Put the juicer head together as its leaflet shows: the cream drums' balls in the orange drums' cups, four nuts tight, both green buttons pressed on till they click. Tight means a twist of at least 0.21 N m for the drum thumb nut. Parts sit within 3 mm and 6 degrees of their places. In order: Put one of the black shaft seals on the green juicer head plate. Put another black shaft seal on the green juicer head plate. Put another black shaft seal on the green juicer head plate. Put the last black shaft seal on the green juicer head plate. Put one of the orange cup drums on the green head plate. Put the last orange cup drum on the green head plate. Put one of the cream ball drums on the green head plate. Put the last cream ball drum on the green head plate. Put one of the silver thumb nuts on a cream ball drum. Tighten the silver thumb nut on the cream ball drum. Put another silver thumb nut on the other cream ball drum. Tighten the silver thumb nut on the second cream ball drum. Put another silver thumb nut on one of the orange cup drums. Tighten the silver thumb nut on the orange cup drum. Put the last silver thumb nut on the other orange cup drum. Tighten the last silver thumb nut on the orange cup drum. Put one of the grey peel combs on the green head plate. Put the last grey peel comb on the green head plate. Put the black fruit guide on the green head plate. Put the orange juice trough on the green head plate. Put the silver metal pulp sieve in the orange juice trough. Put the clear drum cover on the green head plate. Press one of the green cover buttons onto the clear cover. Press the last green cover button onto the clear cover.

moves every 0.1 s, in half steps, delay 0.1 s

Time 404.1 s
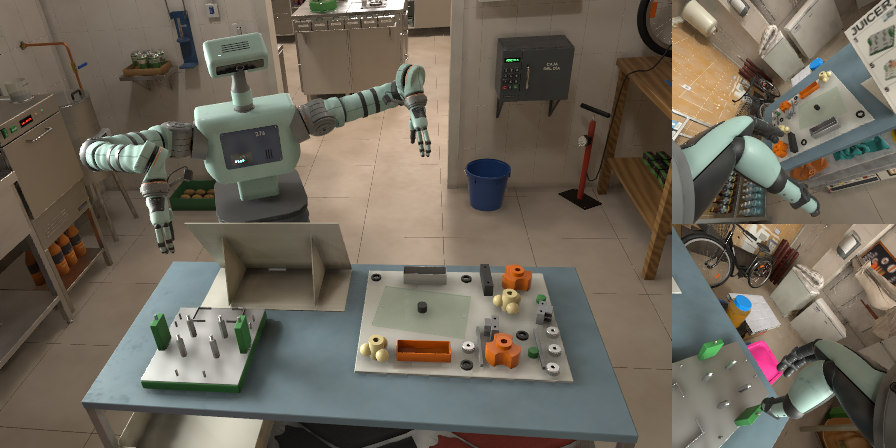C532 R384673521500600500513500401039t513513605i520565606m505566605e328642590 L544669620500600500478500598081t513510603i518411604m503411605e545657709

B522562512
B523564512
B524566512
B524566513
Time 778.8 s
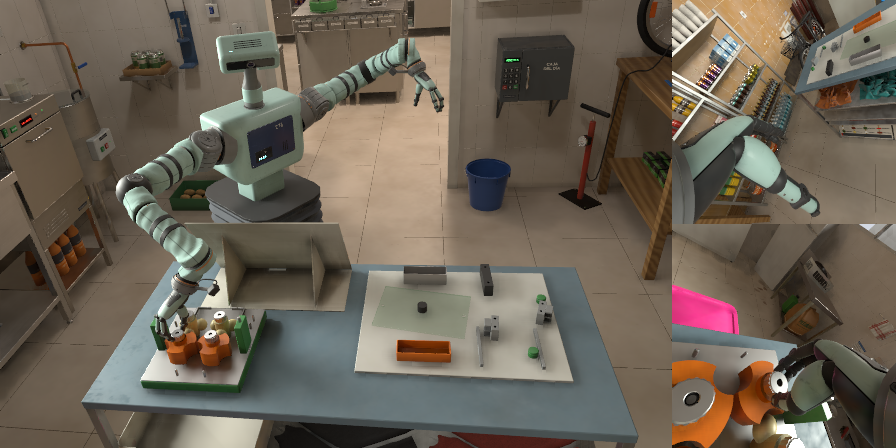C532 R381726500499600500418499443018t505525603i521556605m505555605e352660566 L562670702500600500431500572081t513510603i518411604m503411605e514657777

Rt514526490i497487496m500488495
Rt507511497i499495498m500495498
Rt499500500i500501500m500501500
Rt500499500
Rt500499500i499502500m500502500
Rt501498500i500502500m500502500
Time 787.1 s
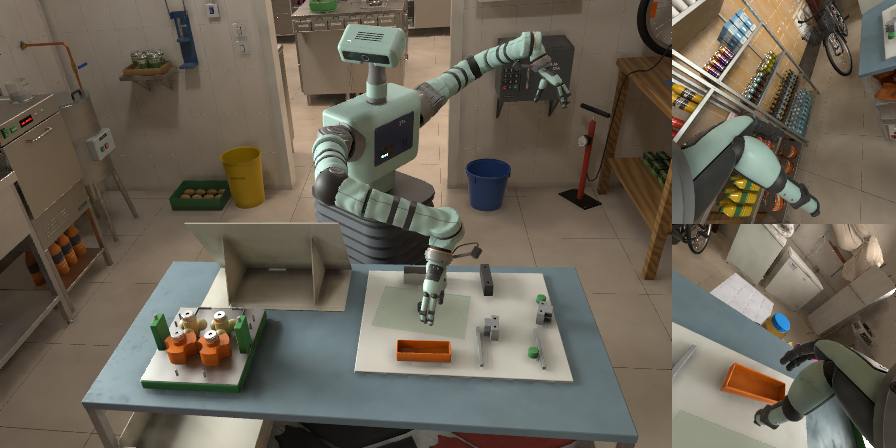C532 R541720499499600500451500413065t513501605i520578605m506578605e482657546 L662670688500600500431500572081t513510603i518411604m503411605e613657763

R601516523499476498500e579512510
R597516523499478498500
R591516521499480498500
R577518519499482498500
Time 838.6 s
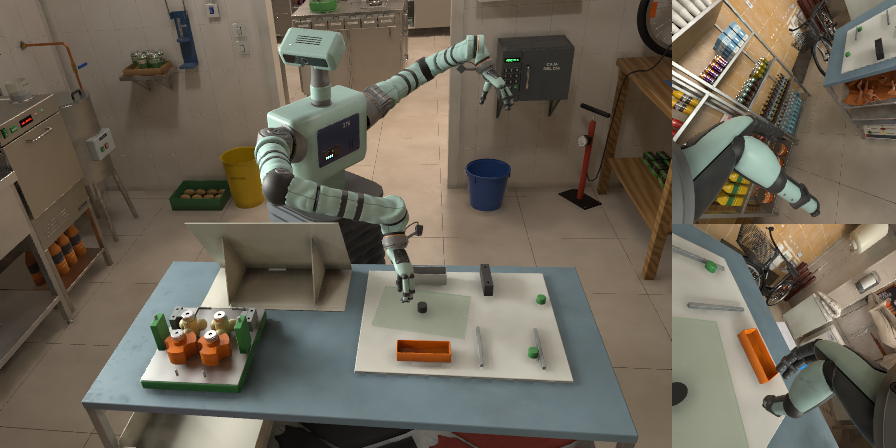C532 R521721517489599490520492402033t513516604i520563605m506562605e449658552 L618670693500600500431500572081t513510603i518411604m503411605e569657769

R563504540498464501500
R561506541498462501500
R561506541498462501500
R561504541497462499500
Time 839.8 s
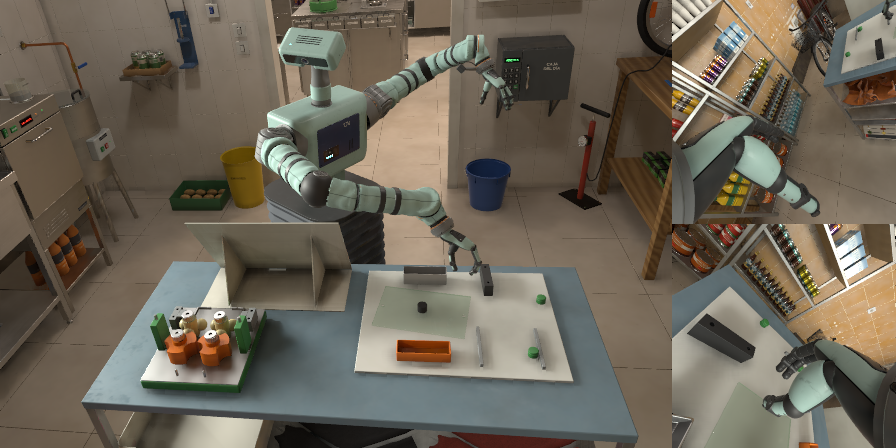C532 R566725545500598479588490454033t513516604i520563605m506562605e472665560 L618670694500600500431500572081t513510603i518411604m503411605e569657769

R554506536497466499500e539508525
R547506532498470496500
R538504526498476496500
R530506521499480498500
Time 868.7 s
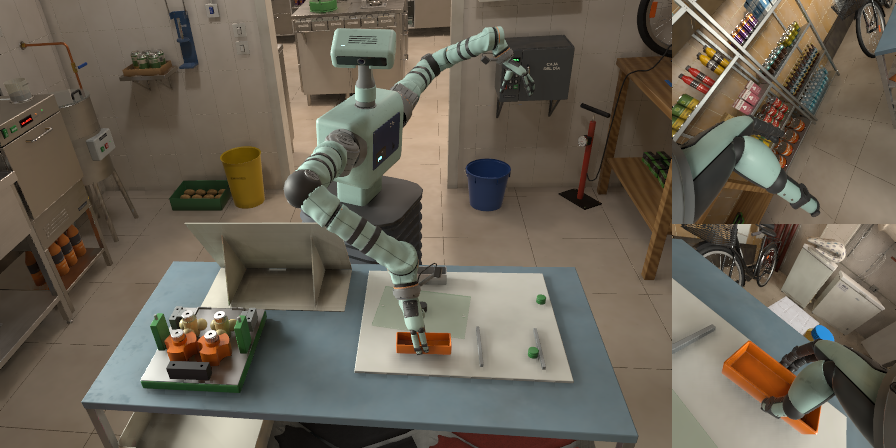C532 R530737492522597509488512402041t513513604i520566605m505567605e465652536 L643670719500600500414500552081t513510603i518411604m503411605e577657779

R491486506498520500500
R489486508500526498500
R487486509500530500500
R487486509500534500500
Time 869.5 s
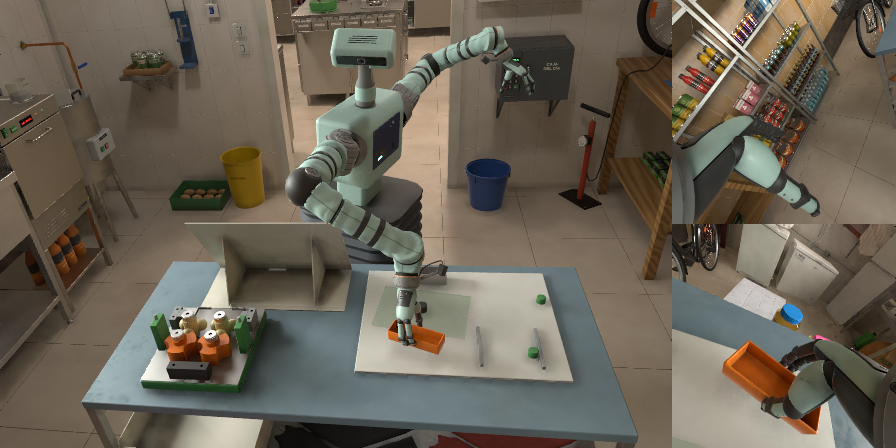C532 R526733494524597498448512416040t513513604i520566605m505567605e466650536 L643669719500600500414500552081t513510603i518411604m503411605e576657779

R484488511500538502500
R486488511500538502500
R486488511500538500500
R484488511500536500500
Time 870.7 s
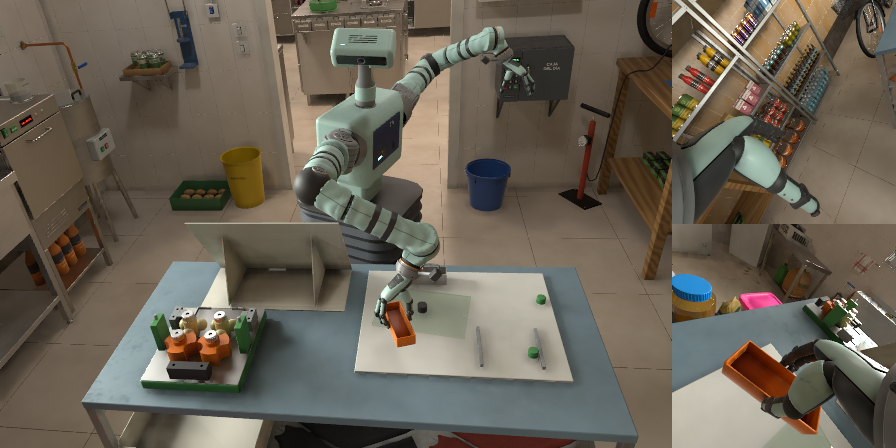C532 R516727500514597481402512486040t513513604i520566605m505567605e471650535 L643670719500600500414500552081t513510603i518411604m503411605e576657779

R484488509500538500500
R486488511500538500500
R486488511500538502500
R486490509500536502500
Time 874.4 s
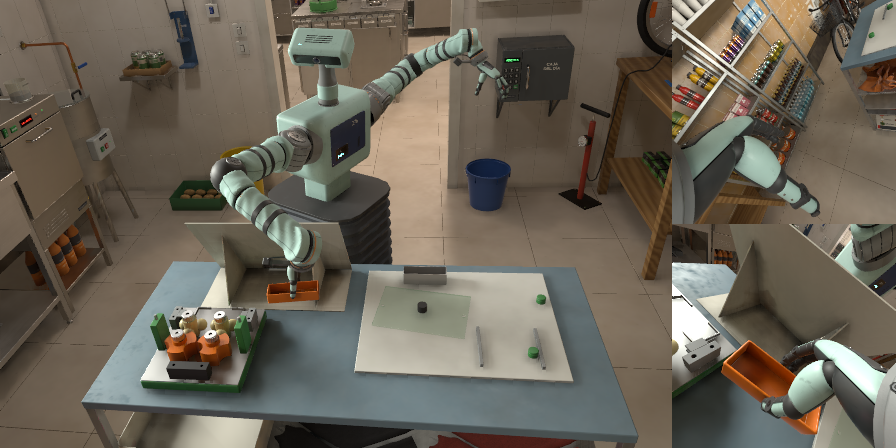C532 R450716524480597489500512599040t513513604i520566605m505567605e419648555 L618668714501600499421501562081t513510603i518411604m503411605e562657781

Rt503528493i498485498m500486497 B490494493
B480487485
B468480477
B459475472
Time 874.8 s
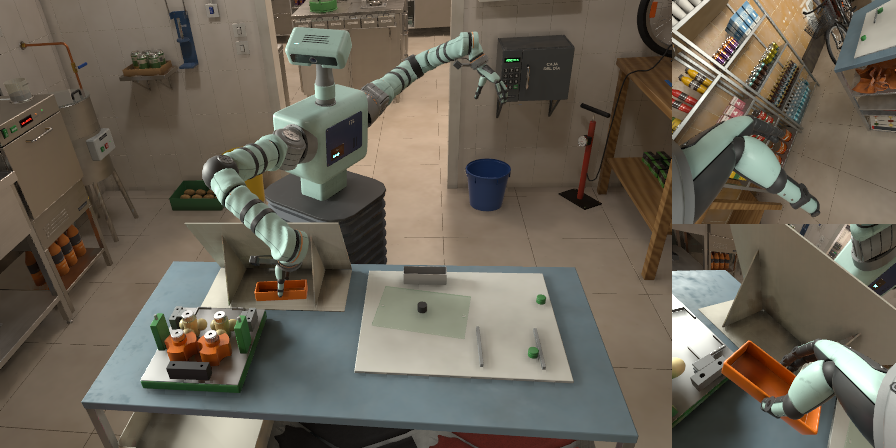C532 R443716526477597490503511599040t513513604i520566605m505567605e407648559 L618671710499600500423499564081t513510603i518411604m503411605e558657780

B457473470
B461475473
B470481479
B483490488
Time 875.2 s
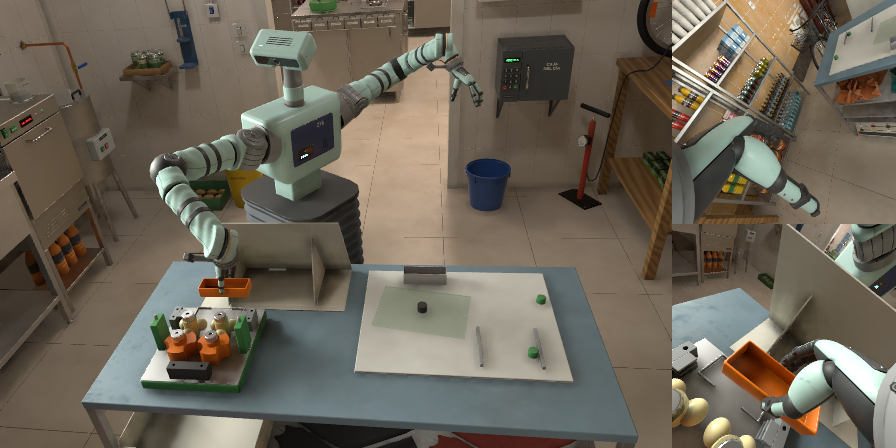C532 R403716533479597491511512599040t513513605i519566606m505567605e376648568 L592668702501600499429501570081t513510603i518411604m503411605e545657776

hold
hold
hold
hold
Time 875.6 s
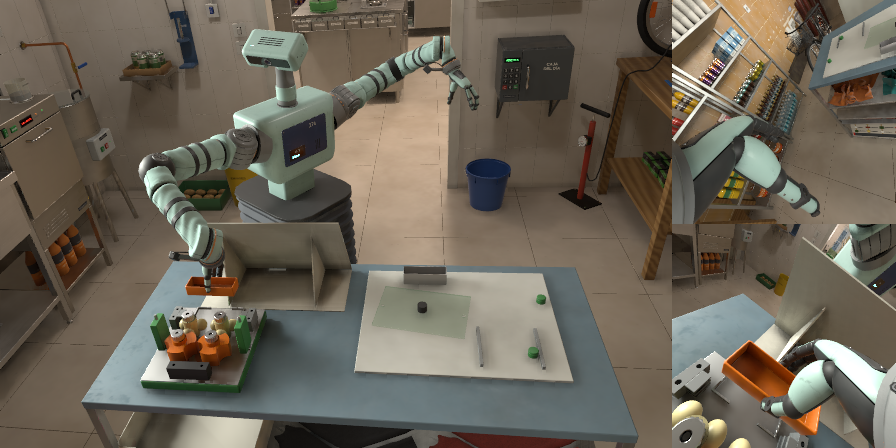C532 R399716535478597492513511598040t513513605i519566606m505567606e370648571 L592670700500600500431500572081t513510603i518411604m503411605e543657774

hold
hold
R498498501
hold
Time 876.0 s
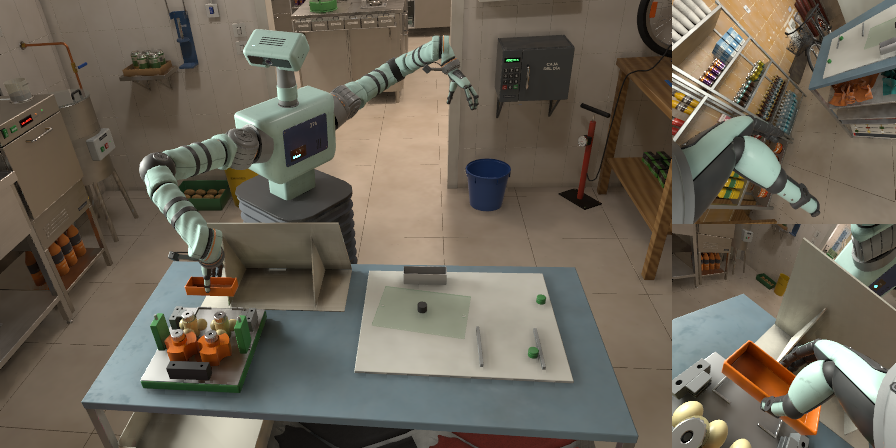C532 R397716535478597492513511598040t513513605i519566606m505567606e369648571 L590669700500600500431501572081t513510603i518411604m503411605e543657775

hold
Rt501528492
E508500
E532500
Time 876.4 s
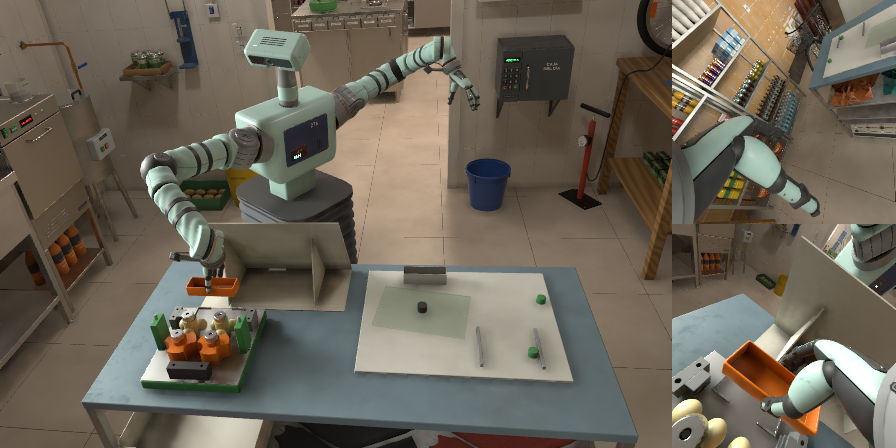C532 R398716535478597492513511598040t513513605i519566606m505567606e369648571 L592670699500600500431500572081t513510603i518411604m503411605e543657774

E563500
E587500
E593500
E578500
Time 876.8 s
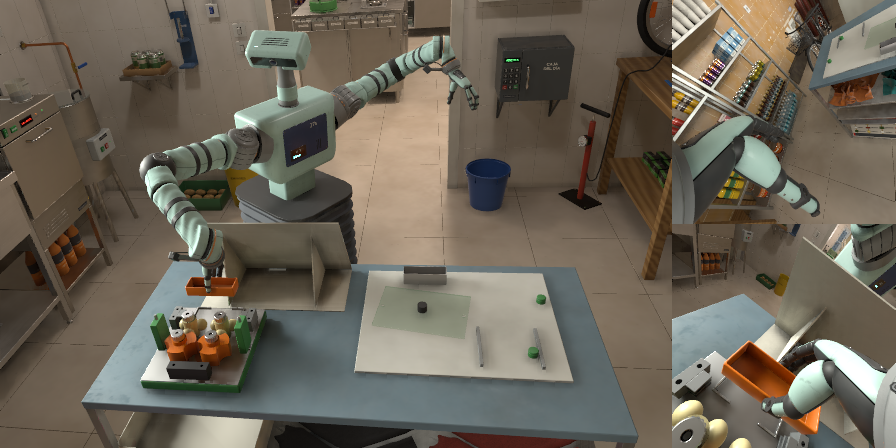C532 R398716535478597492513511598040t512514604i519566606m505567606e369648571 L591669700500600500431500572081t513510603i518411604m503411605e543657774

hold
hold
hold
hold
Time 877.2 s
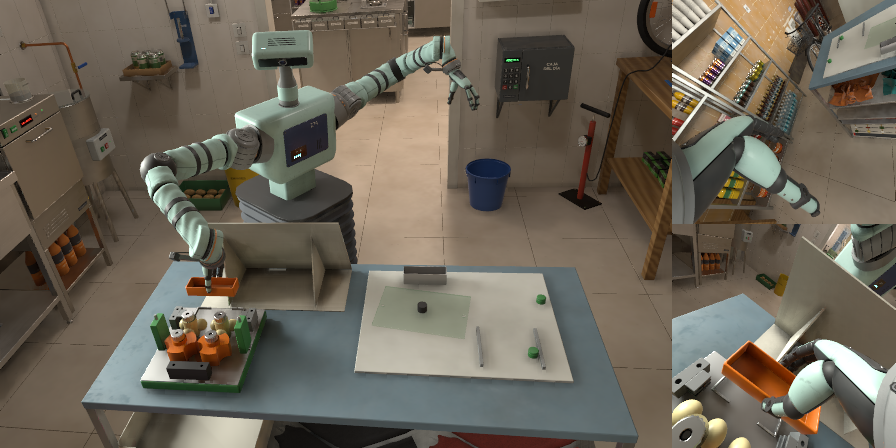C532 R398716535478597492513511598040t512514604i519566606m505567606e369648571 L591670699500600500431500572081t513510603i518411604m503411605e543657775

hold
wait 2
R498522504
R496548504
R496558502
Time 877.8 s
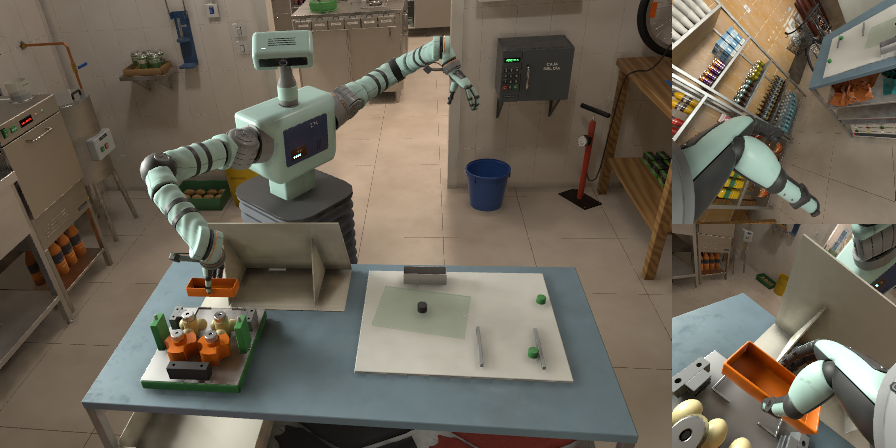C532 R398718535478597492513511598040t512514604i519566606m505567606e370649570 L591670700500600500431500572081t513510603i518411604m503411605e543657774

R496556502
R498546504
R498532504
R498516502
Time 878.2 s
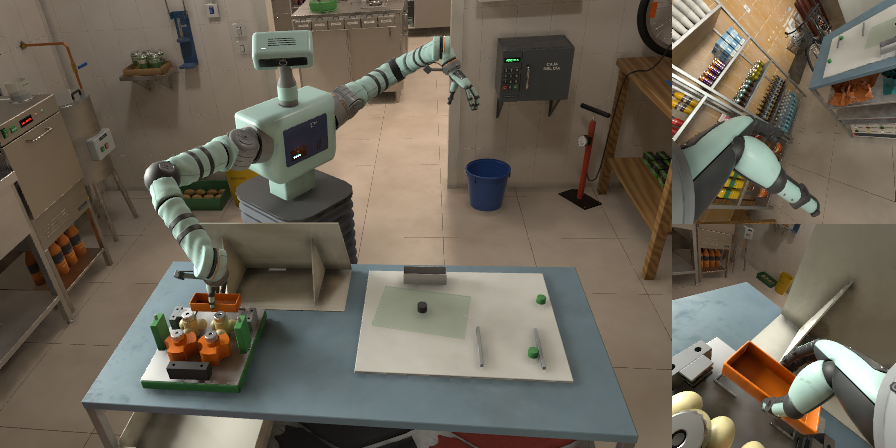C532 R398731535478597492513511599040t512514604i519566606m505567606e372654568 L591670699500600500431500572081t513510603i518411604m503411605e543657774

R498506502
hold
R500498502
hold
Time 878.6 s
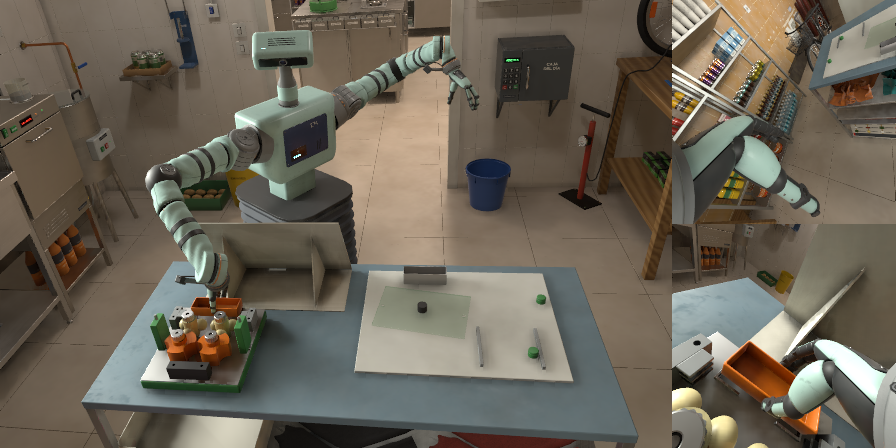C532 R397734535478597492513511598040t512514604i519566606m505567606e372655568 L591670700500600500431500572081t513510603i518411604m503411605e543657775

hold
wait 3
R498498502496500500500
R498500502490500502500
R498502502488500502500
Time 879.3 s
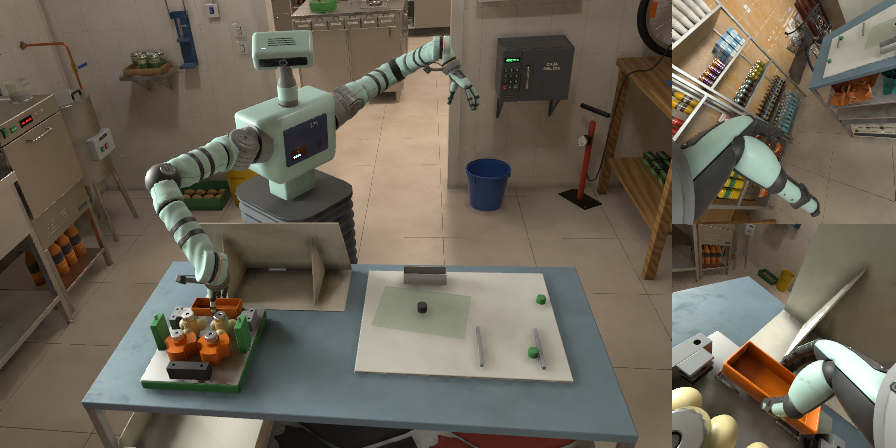C532 R397734535478597490513513598040t512514604i519566606m505567606e372655568 L591670699500600500431500572081t513510603i518411604m503411605e543657775

R498500502490500502500
R500500502494500502500
R498504502
R498504502
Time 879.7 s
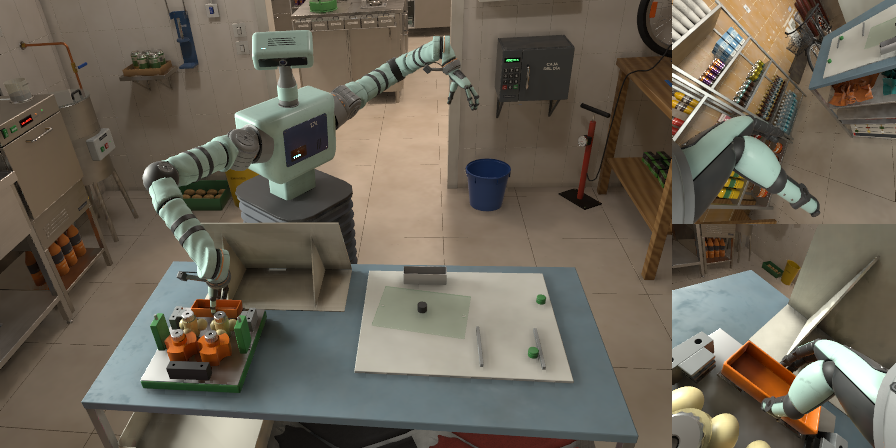C532 R397735535476596484513520597040t512514604i519566606m505567606e370654569 L591670700500600500431500572081t513510603i518411604m503411605e543657775

R500502502
R500498504
R498498508
R498498506502500498500
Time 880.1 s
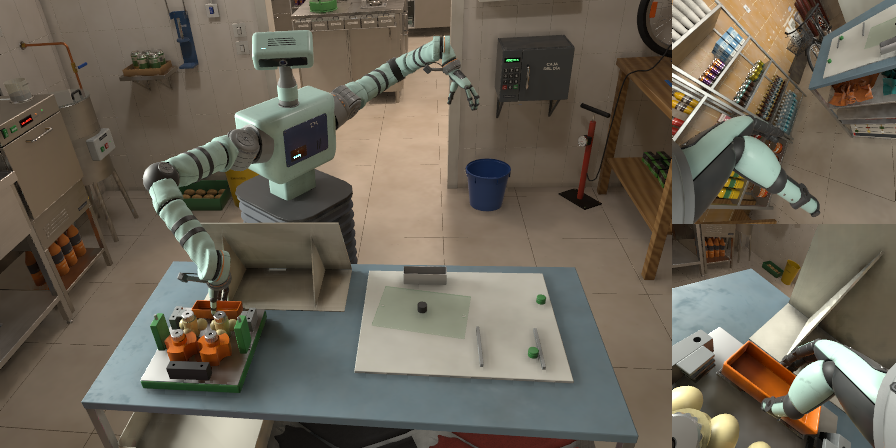C532 R397736535476596484513520597040t512514604i519566606m505567606e370654569 L591670699500600500431500572081t513510603i518411604m503411605e543657774

R498500502508500498500
R498502498512500498500
R500504496514500498500
R500504498510500498500
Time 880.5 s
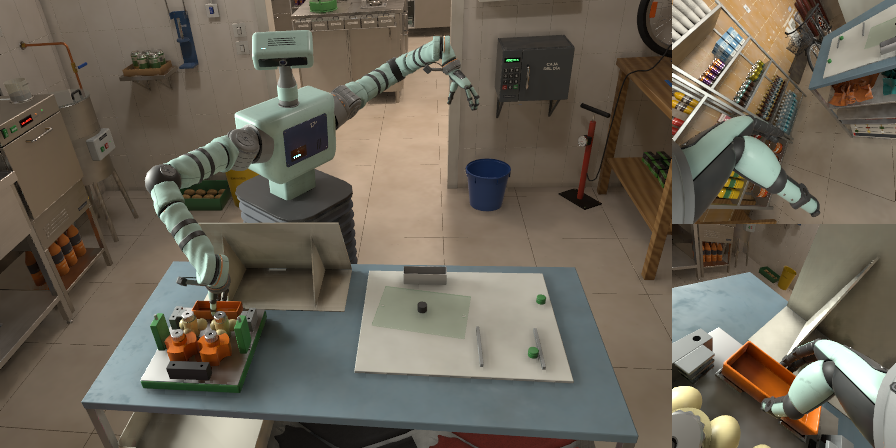C532 R397737535477597490513513598040t512513604i519566606m505567606e372656568 L591670699500600500431500572081t513510603i518411604m503411605e543657774

R498502500
R498500500
hold
hold
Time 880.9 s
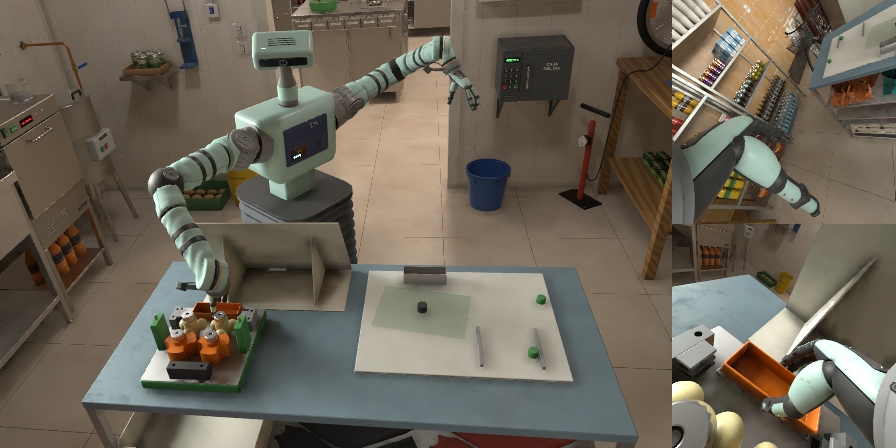C532 R397738535478597493513510599040t512513604i519566606m505567606e373657567 L591670700500600500431500572081t513510603i518411604m503411605e543657775

Rt503528492
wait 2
R498498502t501514498i499493499m500493499
Rt499500500i500499500m500499500
Rt500499500i500501500m500501500
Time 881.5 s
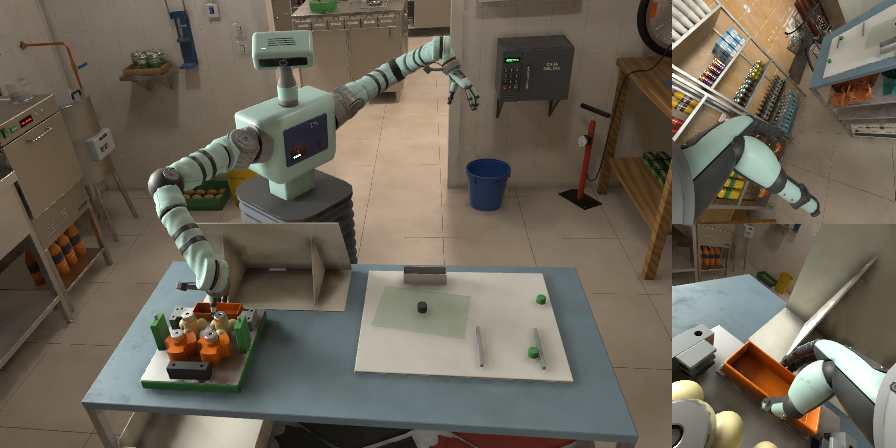C532 R397738535478597493513510599041t513513605i519567606m505567606e374657567 L591670699500600500431500572081t513510603i518411604m503411605e543657775

Rt500499500i500502500m500502500
Rt500499500i500502500m500502500
Rt500498500i500503500m500503500
Rt500491500i500507500m500507500
Rt500493500i500505500m500505500
Rt500496500
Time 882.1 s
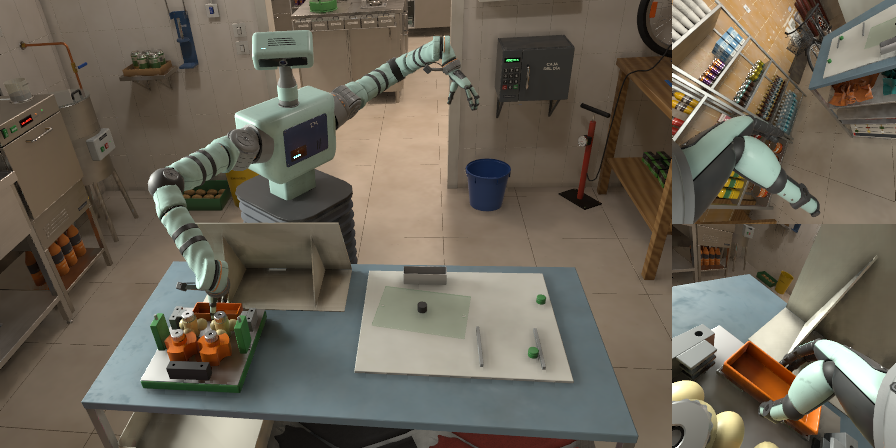C532 R397738535478597493513510599054t513506605i519573606m505573606e373657567 L591670699500600500431500572081t513510603i518411604m503411605e543657774

hold
R500488502500498500500m500499500
R504470500500494500500
R510458500500486500500t500501500i501500500
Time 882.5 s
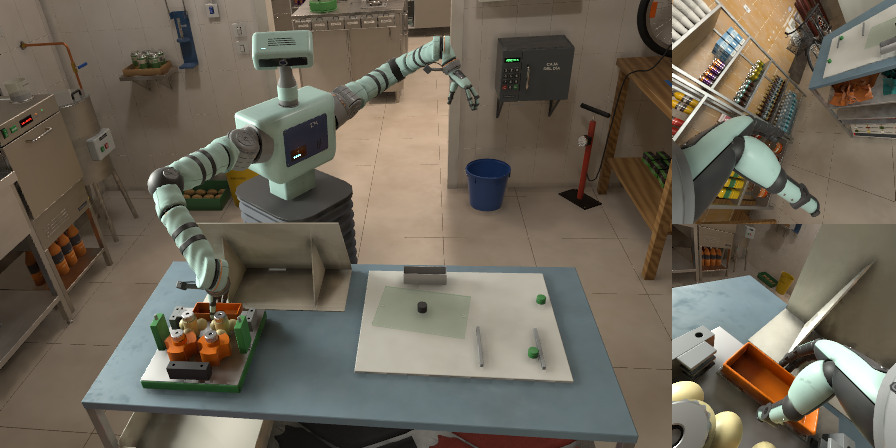C532 R397737535478597493512510599057t512504605i519574606m505574606e373657567 L591670699500600500431500572081t513510603i518411604m503411605e543657774

R516456498500478498500
R530460495502472498500t500504500i500497500m500497500
R544468491502468498500
R556480489502464498500t500504500i500496500m500497500
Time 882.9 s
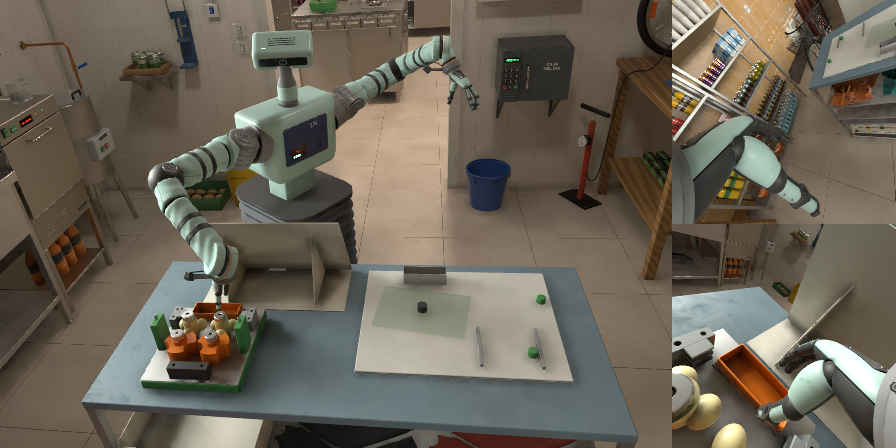C532 R403728534481598490494509599054t513506605i520573606m505572606e374654567 L591670700500600500431500572081t513510603i518411604m503411605e543657775

R560490488502462498500t500503500i500499500m500498499
R562494488502464498500t501510499i500496499m500494498
R562494488500464498500t500501500i500500499m500498500
R562496488500464498500t500498500i500499500m500501500
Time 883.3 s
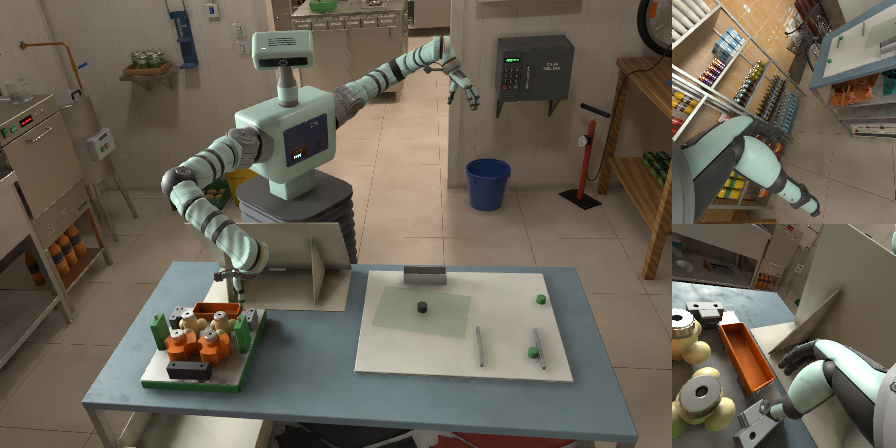C532 R417726530485598487467508594043t513513604i520569605m505568605e384656562 L591670699500600500431500572081t513510603i518411604m503411605e543657774

R560496488502464498500i500501500
R560496488502462498500
R562496488502462498500t500499500
R562494488502464498500
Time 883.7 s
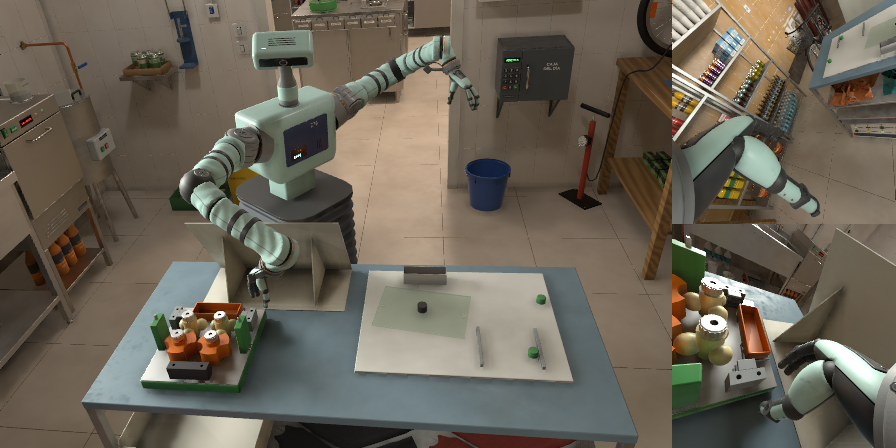C532 R431726527491598485442507581048t513509605i520569605m505570605e396657558 L591670700500600500431500572081t513510603i518411604m503411605e543657775

R562494488502464498500
R562494488500462498500
R560496488500462498500
R560496488502464498500
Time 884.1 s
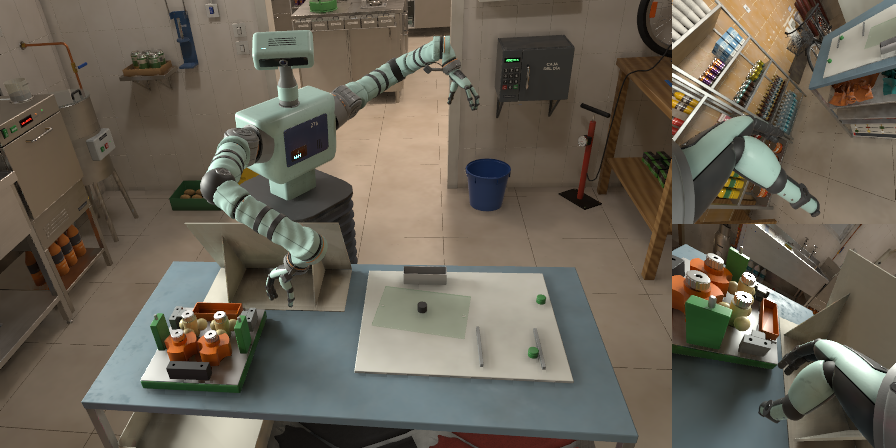C532 R445725525496599485421506561048t513509605i520570605m505570605e410656557 L591670700500600500431500572081t513510603i518411604m503411605e543657775

R562494486502464498500
R562494486502462500500
R562496488502462500500
R562496490500464498500
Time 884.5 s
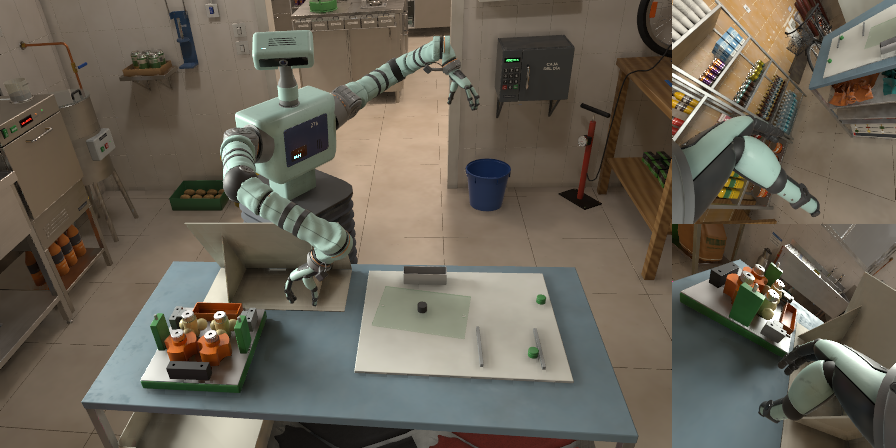C532 R460725521500599487407505537048t513509605i520570605m505570605e424657558 L591670700500600500431500572081t513510603i518411604m503411605e543657775

R562494494500464500500
R560494504502462500500
R560496512502462500500
R559496522502464500500
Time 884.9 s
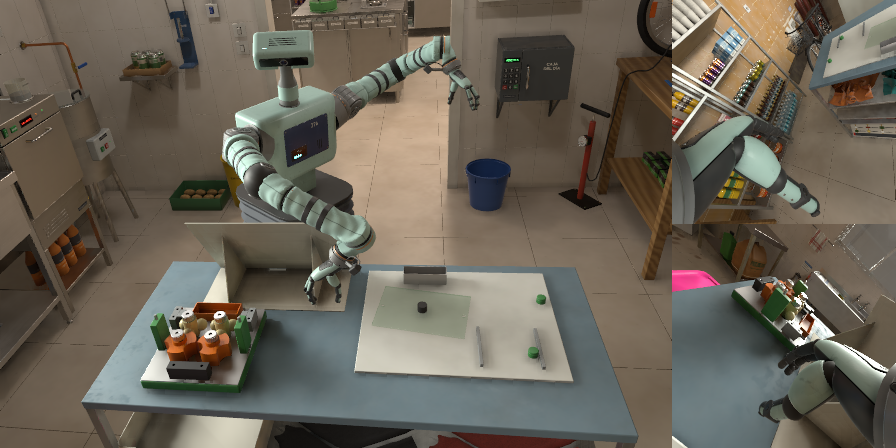C532 R472724521503599489401504513048t513509605i520570605m505570605e436657561 L592670700500600500431500572081t513510603i518411604m503411605e543657775

R555494529502464500500
R551494535502462500500
R551496539502462500500
R551496539502464500500
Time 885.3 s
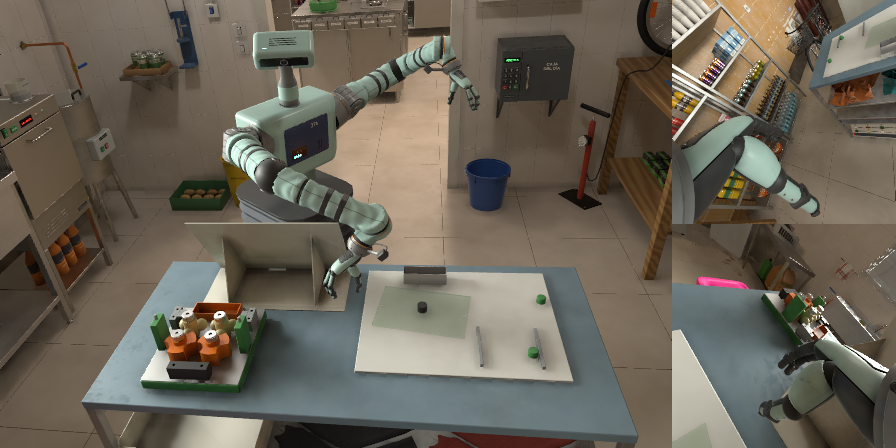C532 R487724528505600493402503481048t513509605i520570605m505570605e443656564 L592670700500600500431500572081t513510603i518411604m503411605e543657775

R549496537502464500500
R549496539502464502500
R549494539502464502500
R549494539502462500500
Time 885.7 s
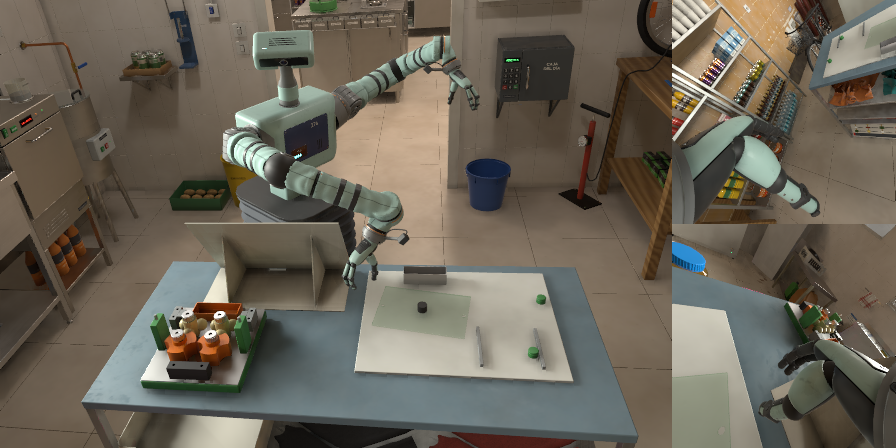C532 R497723536505600495409503458048t513509605i520570605m505570605e449654568 L592670700500600500431500572081t513510603i518411604m503411605e543657775

R551496539502462500500
R551496539502464502500
R549494537502464502500
R549494537502464502500
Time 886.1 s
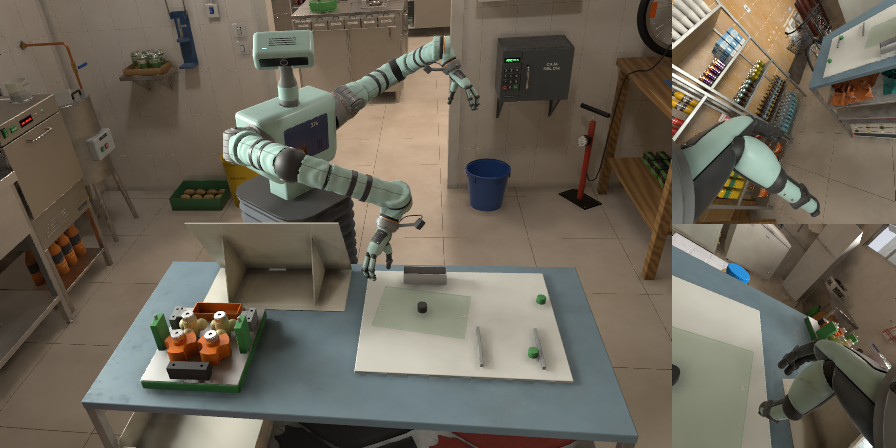C532 R510723546504600498427502431048t513509605i520570605m505570605e456653572 L592670700500600500431500572081t513510603i518411604m503411605e543657775

R551496539500464502500
R551496539500462500500
R551494539500462500500
R549494537500464502500e525510523
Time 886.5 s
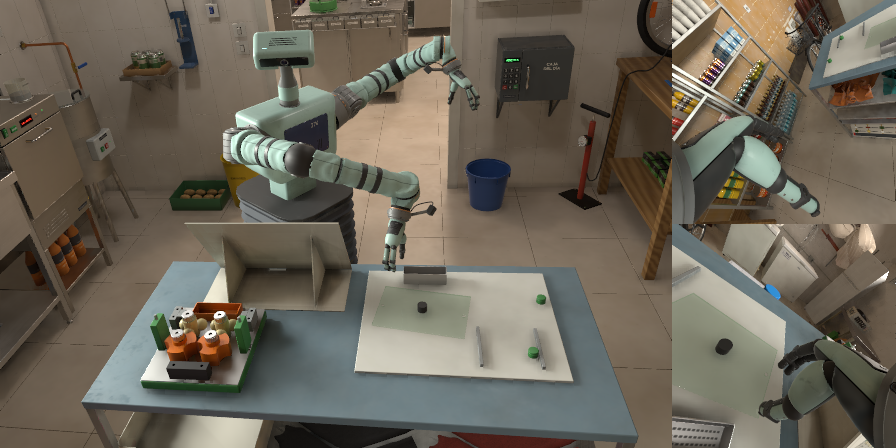C532 R522722554503600500450501414048t513509605i520570605m505570605e462652577 L592670700500600500431500572081t513510603i518411604m503411605e543657775

R545496535500466502500
R541500533500468500500
R535504529500472500500
R527510523500478500500
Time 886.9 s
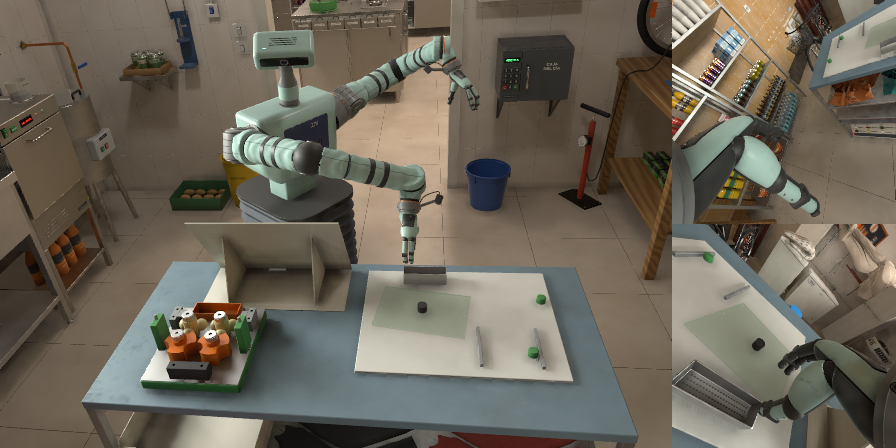C532 R532723562501600500473500404048t513509605i520570605m505570605e467654582 L592670700500600500431500572081t513510603i518411604m503411605e543657775

R520514517500482500500
R510516510500486500500
R502518506500490500500
R500514502
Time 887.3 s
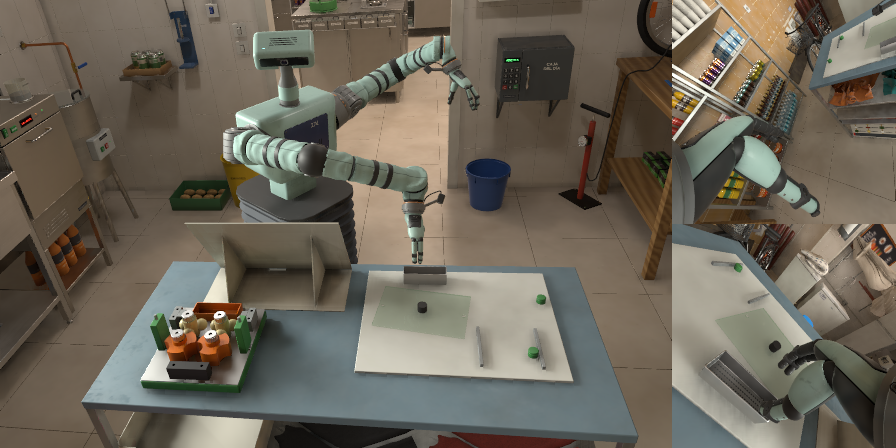C532 R537726565500600500484500401048t513509605i520570605m505570605e469656584 L592670700500600500431500572081t513510603i518411604m503411605e543657775

R498508500
R496504500
hold
hold
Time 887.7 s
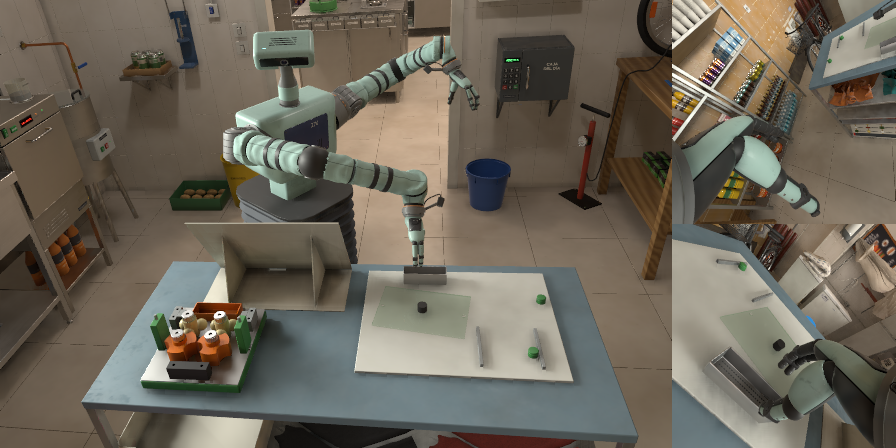C532 R537729565500600500486500401048t513509605i520570605m505570605e470658584 L592670700500600500431500572081t513510603i518411604m503411605e543657775

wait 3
R496496498
R494496498
hold
hold
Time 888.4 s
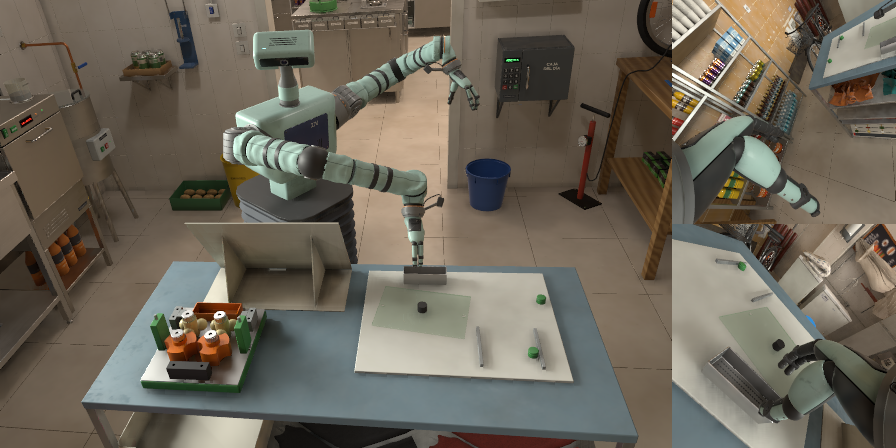C532 R537729565500600500486500401048t513509605i520570605m505570605e469658584 L592670700500600500431500572081t513510603i518411604m503411605e543657775

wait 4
R498514502
R498532502500502500500
R498540502
R496538502
